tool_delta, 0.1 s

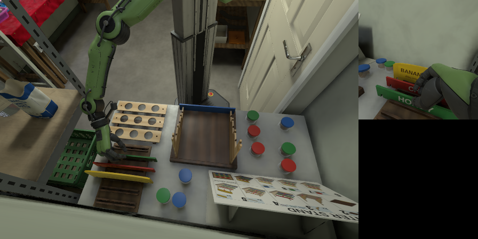R -269 667 252, 45 87 -17, -12 -13 -98, 15, tips 15 32 125, 24 62 125, 6 61 126, -10 40 66. Base. Camera 741, -5 85 52, 100 6 0

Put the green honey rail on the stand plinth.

R499501503500498500499t500499499i500500500m500500500r500501500 B500500500
